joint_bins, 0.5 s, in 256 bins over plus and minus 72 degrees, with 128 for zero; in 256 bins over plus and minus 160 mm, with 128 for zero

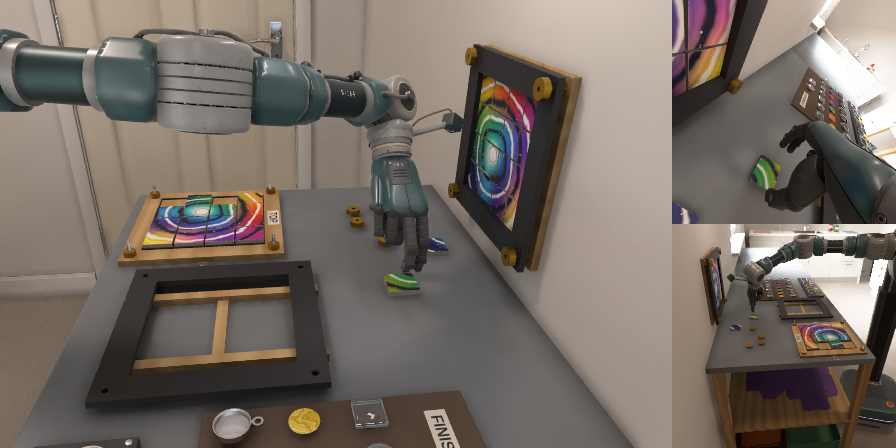R joints 73 88 -88 61 69 -102 133, 264 -725 66, 1 -1 -100, -94 -34 0, 62, tips 15 8 124, 24 85 125, 6 85 125, -10 40 66, -22 39 60. Torso joints 663. Base. Camera -414 -749 452, 87 17 -46, 20 -98 2

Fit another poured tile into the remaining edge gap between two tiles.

118 123 124 121 136 140 130 165 128 128 128 128 128 128 128 128 128 128 128 128 128 128 128 128 128 128 128
